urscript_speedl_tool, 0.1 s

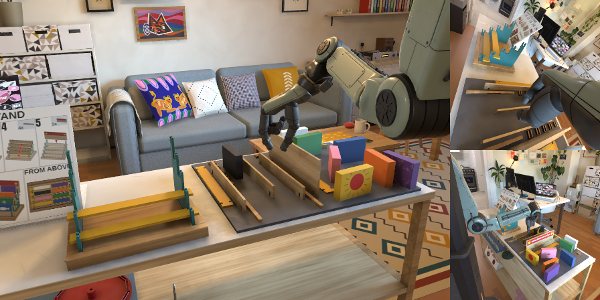R 128 318 882, -3 100 -2, -96 -3 29, 6, tips 20 39 148, 21 76 150, 8 52 89, -14 49 79. Base. Camera 469, -1 35 94, 100 4 0

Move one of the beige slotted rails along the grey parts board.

speedl(in_tool([-0.001, 0.227, 0.073, -0.02, 0.00, -1.00]), a=5)
rq_move(239)
set_thumb([-0.006, -0.047, 0.014])
set_index([-0.005, 0.038, 0.017])
set_middle([-0.001, -0.001, 0.021])
set_ring([0.000, -0.009, 0.023])
set_base([0.000, 0.000, 0.00])
